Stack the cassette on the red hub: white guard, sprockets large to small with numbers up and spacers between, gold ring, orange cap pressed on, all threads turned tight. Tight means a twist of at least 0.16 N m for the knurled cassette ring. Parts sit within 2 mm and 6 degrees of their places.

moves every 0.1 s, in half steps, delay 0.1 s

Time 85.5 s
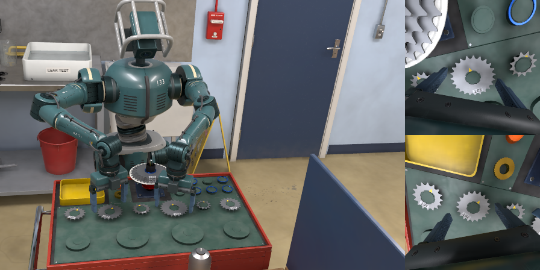C526 R441730564499600500577501564098e380663606 L496736578500600500598500481110e517669649

hold
L500500500500498500476
hold
L500500500500500500500
hold
hold
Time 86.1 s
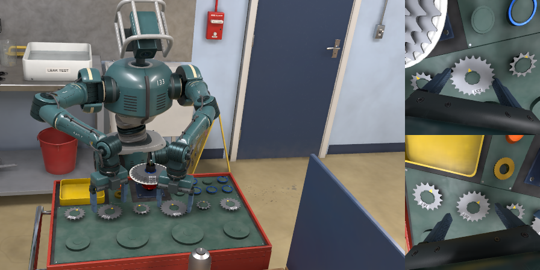C526 R441730564499600500577501564098e380663606 L496736578500600500598500481095e517669649

hold
L500496500
L497484501
L496464505
L490440513500502500500
L483416521
L478400528500504500500e512432513
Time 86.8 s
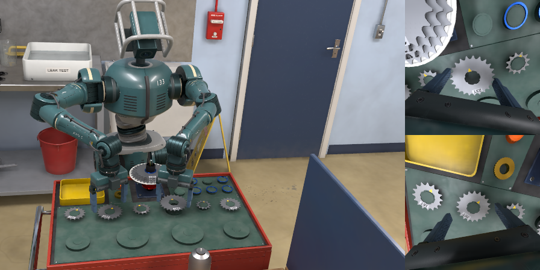C526 R441730564499600500577501564098e380663606 L494726580501600500598500480095e520662650

L475398531
L466402540502504501500
L455416553502506501500
L444440568500508500500e514444525
L435466579500508500500
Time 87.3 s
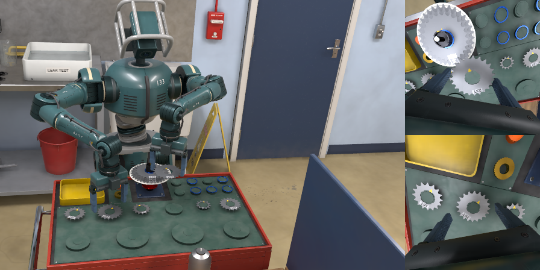C526 R441730564499600500577501564098e380663606 L485702590501600500597499476095e523645656

L435492581502508501500
L442510569502508501500
L463532543
L484548517e502512494
L497550503e503516493
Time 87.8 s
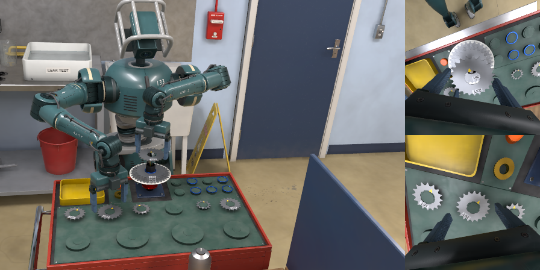C526 R441730564499600500577501564098e380663606 L471703607501600500596499471095e525643658

L501538498e500514494
L503520499
L500508500
hold
hold
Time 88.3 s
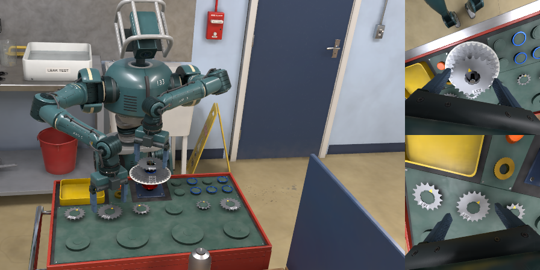C526 R441730564499600500577501564098e380663606 L471710607501600500596499471095e526645657

L500502500
hold
L500504500
L500504500
L502504501
L504502500
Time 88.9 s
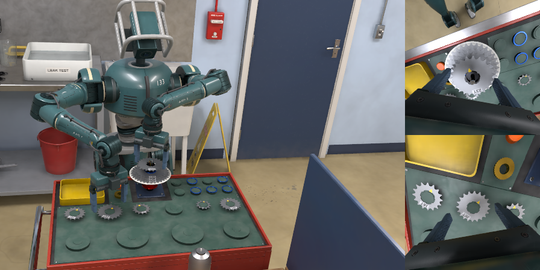C526 R441730564499600500577501564098e380663606 L471711607501600500596500471095e526645657

L503502499
L496500498
L496500500
L495500502
L498500504
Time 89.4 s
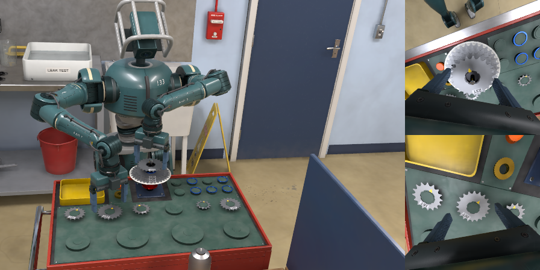C526 R441730564499600500577501564098e380663606 L471711607501600500596499471095e525645657

L500500504
L500500500
L499500497
hold
L499502502
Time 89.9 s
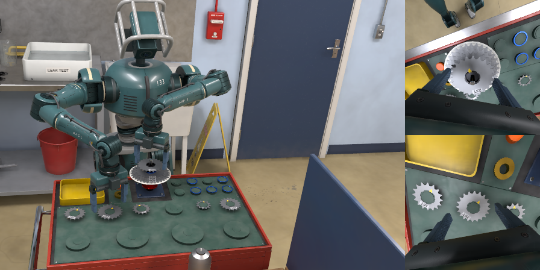C526 R441730564499600500577501564098e380663606 L472712607501600500596499471095e525646657

hold
hold
hold
L500510500
L500520500
L500524500
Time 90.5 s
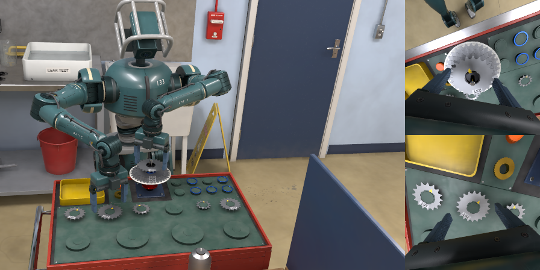C526 R441730564499600500577501564098e380663606 L472713607501600500596499471095e526647656

L500520500500500500510
L500512500
hold
hold
L502498501
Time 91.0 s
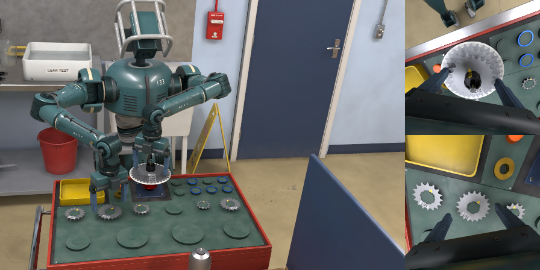C526 R441730564499600500577501564098e380663606 L471717607501600500596499471105e526648656

L504486502
L509472504500502500500e507482509
L529462514e524474521
L553462524500504500460e547474532
L575470533500504500460e567480542
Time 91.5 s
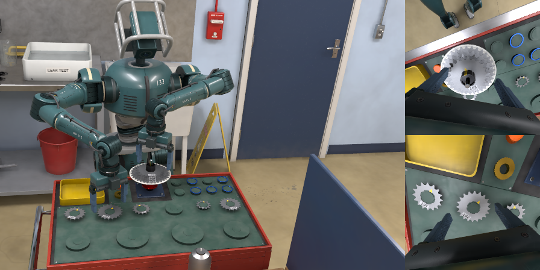C526 R440730564499600500577501564098e380663606 L478710610501600500595499469102e532643660

L588484538502504501460e577490549
L593496542502504501460e580498554
L593506542500504500500e576504557
L588518538501504498500e567510553
L577532533e555518544
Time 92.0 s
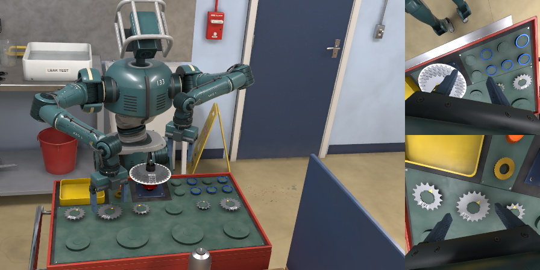C526 R441730564499600500577501564098e380663606 L501709620500600500594500465057e552643674

R500500500 L557550525501502498500e542524530
L536566517500502500500e530530517
L519574508e515532500
L506574502e505532489
L500564500e498528484
